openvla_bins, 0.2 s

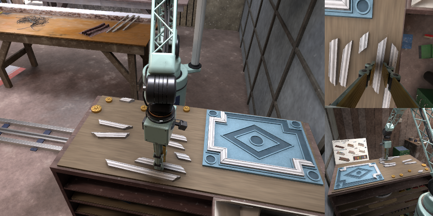R -7 205 919, -1 77 64, -26 61 -75, 24. Base. Camera 786, 1 -77 -64

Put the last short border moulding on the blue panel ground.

128 123 123 128 128 128 22 128 128 128
